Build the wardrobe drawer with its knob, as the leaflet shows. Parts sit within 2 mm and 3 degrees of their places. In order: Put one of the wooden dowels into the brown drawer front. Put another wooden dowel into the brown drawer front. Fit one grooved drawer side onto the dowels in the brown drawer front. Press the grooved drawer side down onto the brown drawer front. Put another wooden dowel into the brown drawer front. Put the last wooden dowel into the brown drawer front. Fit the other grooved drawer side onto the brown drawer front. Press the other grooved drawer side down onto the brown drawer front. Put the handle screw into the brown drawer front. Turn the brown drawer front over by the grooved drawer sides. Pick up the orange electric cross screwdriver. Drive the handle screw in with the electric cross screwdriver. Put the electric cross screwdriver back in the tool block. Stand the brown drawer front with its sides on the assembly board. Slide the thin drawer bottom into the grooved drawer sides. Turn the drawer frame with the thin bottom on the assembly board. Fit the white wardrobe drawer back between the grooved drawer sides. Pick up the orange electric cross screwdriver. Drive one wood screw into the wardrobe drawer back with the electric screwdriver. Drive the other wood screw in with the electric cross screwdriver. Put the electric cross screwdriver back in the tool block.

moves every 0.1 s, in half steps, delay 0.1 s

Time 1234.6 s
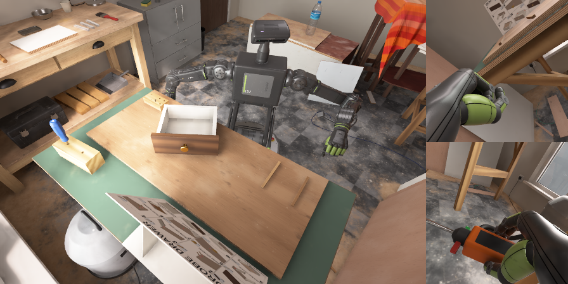C548 R452810547530591471513466407036t515521624i524572626m506572625r490543556l478542551e444704575 L633703414477587456541550576000t535435602i521458564m505460564r490463559l478462554e698700510

R500462500t505545479e500464500 L500466498e500466500
R500456500e498456500 L502458498e500460498
R500450500e496450502 L502452498e502454496
R502456498e498458500 L500460498e500460498
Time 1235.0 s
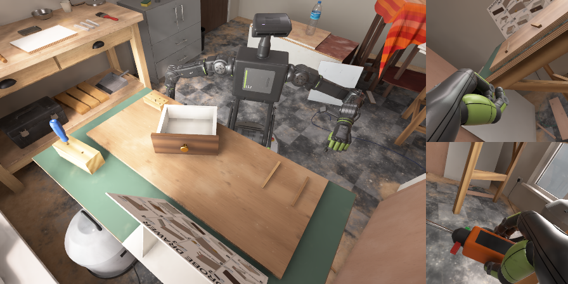C548 R452800547530591471513466407036t514521624i524572626m506572625r490543556l478542551e444693575 L633693414477587456541550576000t535435602i521458564m505460564r490463559l478462554e698689510

R500456500e500458500 L500460498e500460498
R500458500e500458500 L500462498e500460500
R500460500e500462500 L502464498e500464500
R500460498e500462500 L500464498e500464500
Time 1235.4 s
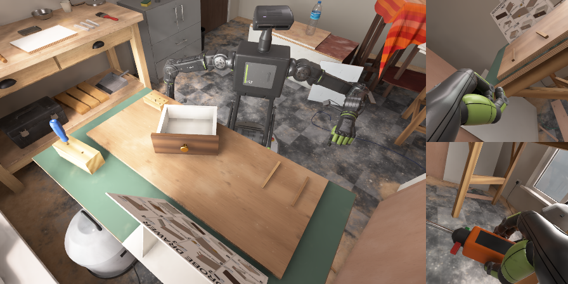C548 R452792547530591471513466407036t514521624i524572626m506572625r490543556l478542551e444687575 L633686414477587456541550576000t535435602i521458564m505460564r490463559l478462554e698683510

R500460498e500462500 L500464498e500464500
R500460500e500460500 L500462498e500462500
R500460500e500462500 L502462498e500462500
R500460500e500462500 L502464498e500462500
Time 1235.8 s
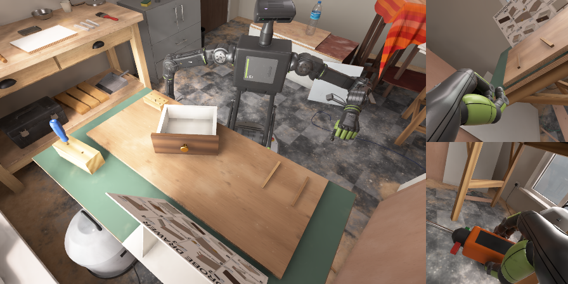C548 R452784547530591471513466407036t514521624i524572626m506572625r490543556l478542551e444678575 L633677414477587456541550576000t535435602i521458564m505460564r490463559l478462554e698675510

R500460498e500462500 L500466498e500464500
R500460498e500460500 L500462498e500462498
R500462500e500464500 L500466498e500466500
R500462500e500464500 L502466498e500466500
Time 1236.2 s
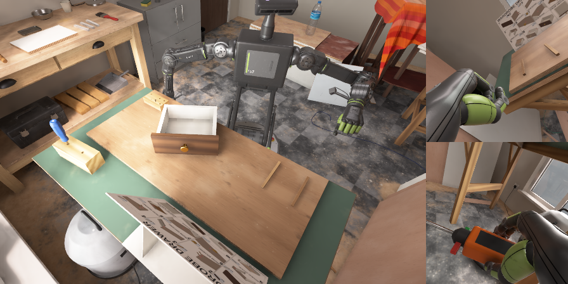C548 R452776547530591471513466407036t514521624i524572626m506572625r490543556l478542551e444670575 L633669414477587456541550576000t535435602i521458564m505460564r490463559l478462554e698666510

R500460498e500462500 L502464498e500464500
R500458498e500460500 L500462498e500462498
R500460500e500460500 L500462498e500462498
R500464500e500464500 L500466498e500466500
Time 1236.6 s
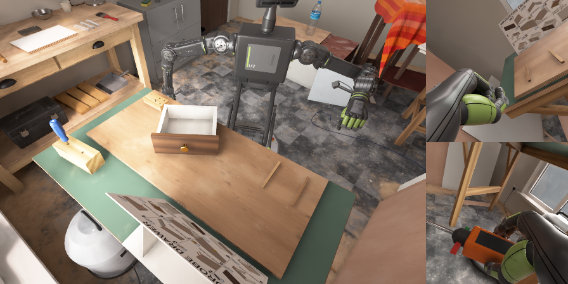C548 R452767547530591471513466407036t514521624i524572626m506572625r490543556l478542551e443662575 L633661414477587456541550576000t535435602i521458564m505460564r490463559l478462554e698658510

R500462500e500464500 L502466498e500466500
R500462500e500466500 L502466500e500466500
R500462500e500464500 L502466500e500466500
R502462498e500464500 L500464498e500464498
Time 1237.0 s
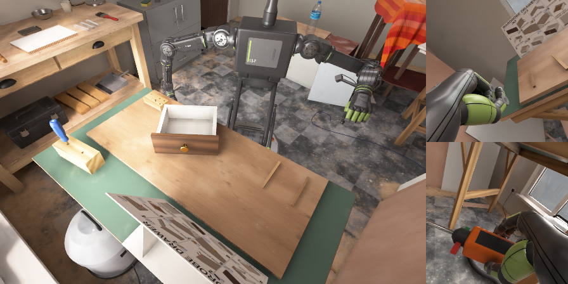C548 R452760547530591471513466407036t514521624i524572626m506572625r490543556l478542551e443654575 L633654414477587456541550576000t535435602i521458564m505460564r490463559l478462554e698650510

R500460498e500462500 L500462498e500464498
R500460500e500462500 L502464498e500464500
R500462500e500464500 L502466498e500464500
R500464500e500466500 L500466498e500466500
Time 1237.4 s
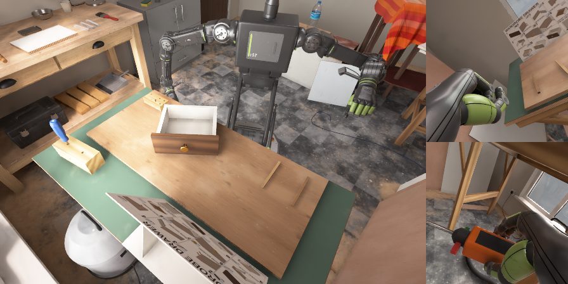C548 R452751547530591471513466407036t514521624i524572626m506572625r490543556l478542551e443644575 L633645414477587456541550576000t535435602i521458564m505460564r490463559l478462554e698641510

R500464500e500466500 L500466500e500466500
R500464500e500464500 L500468500e500468500
R500464498e500466500 L502468498e498468500
R500460498e500462500 L502464498e498464500
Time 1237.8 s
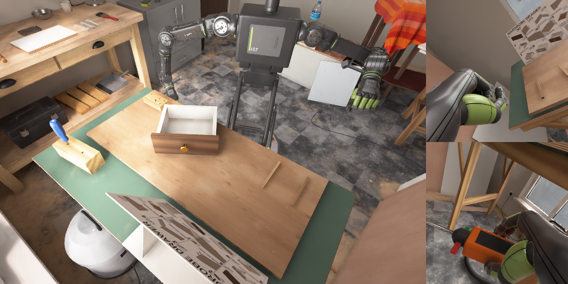C548 R452745547530591471513466407036t514521624i524572626m506572625r490543556l478542551e444639575 L633638414477587456541550576000t535435602i521458564m505460564r490463559l478462554e698635510

R502456500e500458500 L502458498e500458500
R502456500e500456500 L500458500e500458500
R500456500e500458500 L500458500e500460500
R500456500e500458500 L502460500e500460500
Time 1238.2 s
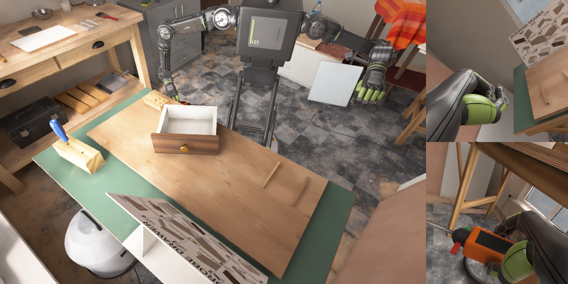C548 R452736547530591471513466407036t514521624i524572626m506572625r490543556l478542551e444630575 L633629414477587456541550576000t535435602i521458564m505460564r490463559l478462554e698626510

R500460500e500462500 L502464498e500462500
R500468500e502470500 L502470498e498468500
R500476500e504478498 L502478500e498476502
R500482500e502486498 L502486500e498484502
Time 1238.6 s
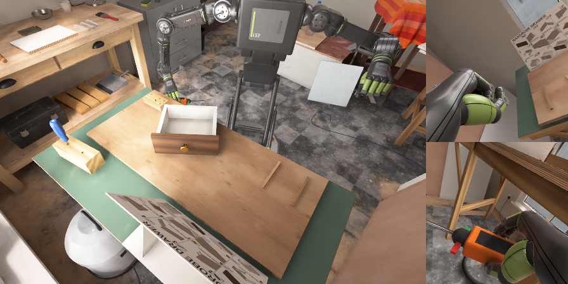C548 R452728547530591471513466407036t514521624i524572626m506572625r490543556l478542551e444623575 L633622414477587456541550576000t535435602i521458564m505460564r490463559l478462554e698618510

R502488500 L500492500e500492500
R502494500t507546479 Le500498498
hold
hold
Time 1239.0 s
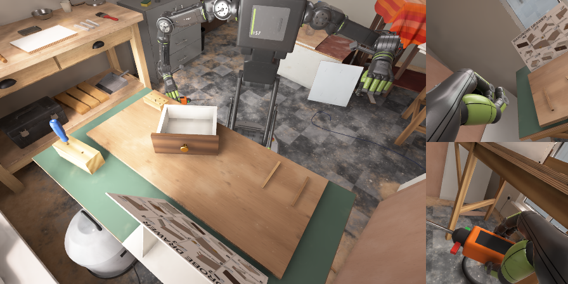C548 R452727547530591471513466407036t515521624i524572626m506572625r490543556l478542551e444621574 L633621414477587456541550576000t535435602i521458564m505460564r490463559l478462554e698616510

L502498500
hold
R504498494498502498500
R508502484496506496500
R516510468490512494500
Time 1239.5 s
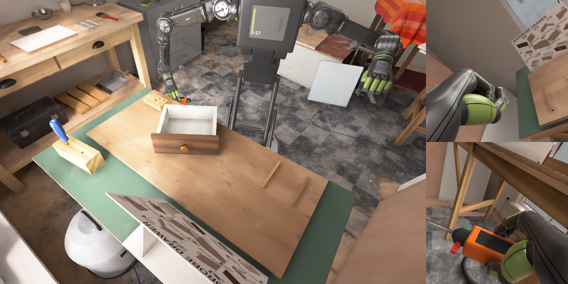C548 R453728545531590469510464407036t515521624i524572626m506572625r490543556l478542551e445622574 L633621414477587456541550576000t535435602i521458564m505460564r490463559l478462554e698616510

R525518454486518490500
R533520450484522486500
R533518452484526486500
R532516462486526484500
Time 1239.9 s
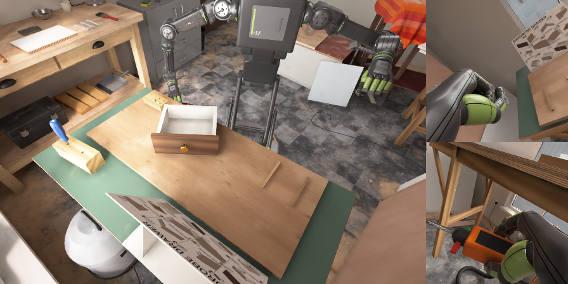C548 R458732535533584456494455411036t515521624i524572626m506572625r490543556l478542551e447629573 L633621414477587456541550576000t535435602i521458564m505460564r490463559l478462554e698616510

R534514470488526482500
R536512478490526480500
R538510484490524478500
R540508489492522476500
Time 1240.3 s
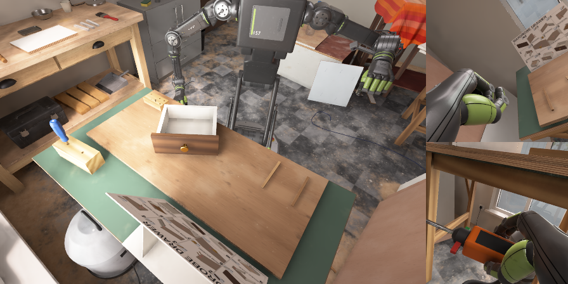C548 R466735529534575443470451418036t515521624i524572626m506572625r490543556l478542551e453639574 L633621414477587456541550576000t535435602i521458564m505460564r490463559l478462554e698616510

R544508493494522476500
R548506493494520474500
R552504495494518472500
R554502495494518470500 L498500502
